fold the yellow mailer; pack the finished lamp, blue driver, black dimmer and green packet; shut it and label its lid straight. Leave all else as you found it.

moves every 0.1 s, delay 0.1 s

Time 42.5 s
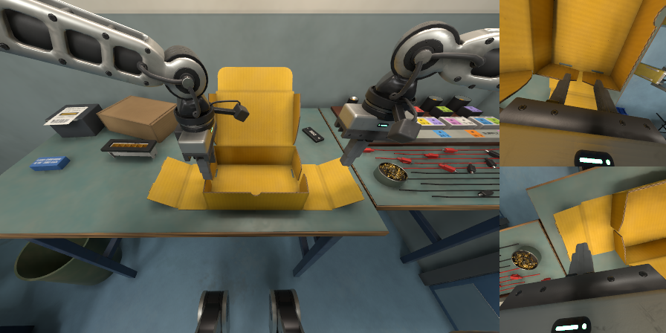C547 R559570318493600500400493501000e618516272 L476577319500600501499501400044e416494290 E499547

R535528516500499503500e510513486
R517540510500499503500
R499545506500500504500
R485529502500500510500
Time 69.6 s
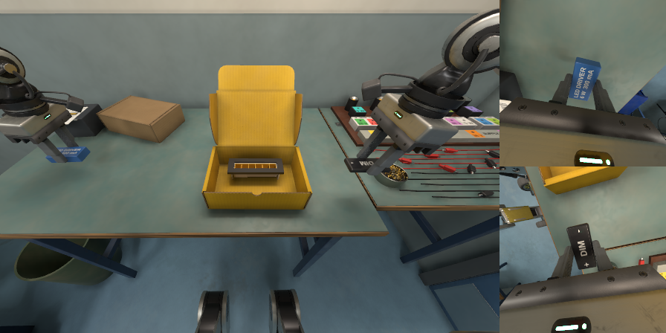C547 R564566311486599500501500600038e624520262 L383576331486599500507501400039e378517260 E499547

L562494486499502500500
L562494486
L561494486499501499500e511487516
L561494485499501499500e515484520
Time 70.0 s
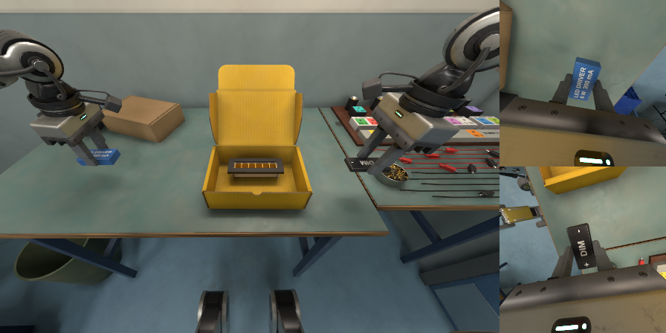C547 R564565311486599500501500600038e624520262 L409573325485599500504501400039e380513263 E499547

L561493486500501499500e519483523
L562493486500502499500e524483526
L561493486e529483528
L561493487
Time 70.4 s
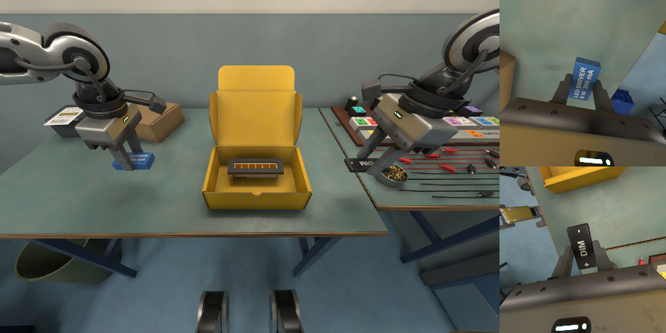C547 R564566311486599500501500600038e624520262 L439570318486599500502501400039e392504276 E499547

L561494487500501499500
L562495489500502500500
L562497492499502500500e549487528
L562498496e553489525
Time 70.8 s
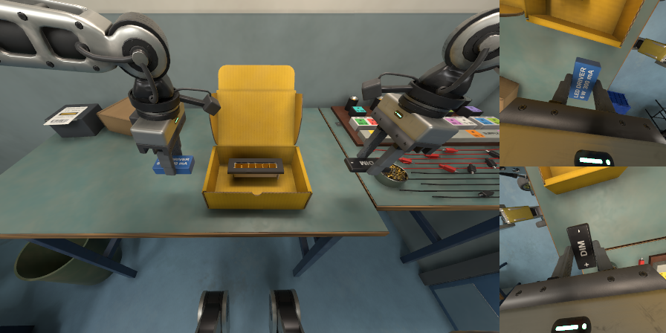C547 R564565311486599500501500600038e624520263 L463567313485599501500501400039e405499286 E499547

L562500499e554494522
L553512499
L541526500
R500500500 L523533501
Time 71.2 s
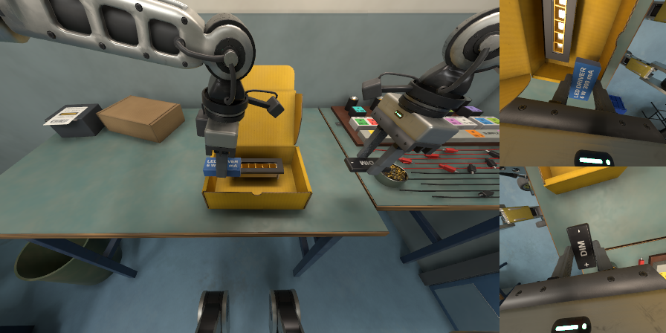C547 R564565311486599500501500600038e624520263 L489569311485599500499500400039e428497296 E499547

L508534501
L500534501
L499534500
L499525500
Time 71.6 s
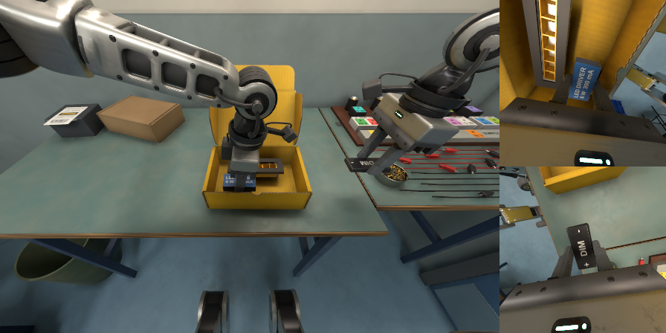C547 R564565311486599500501500600038e624520262 L495584312486599500500500400039e436505301 E499547

L499513500501500500510
L499505500501500500507
hold
hold
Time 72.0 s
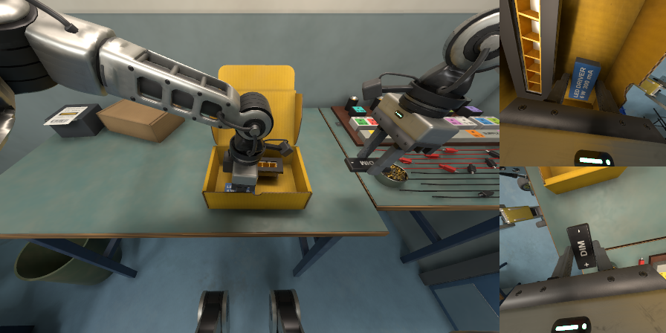C547 R564565311486599500501500600038e624520262 L495591312486599501499501400046e436508302 E499547

hold
hold
L500485500
L500470500
L499456500e493476490
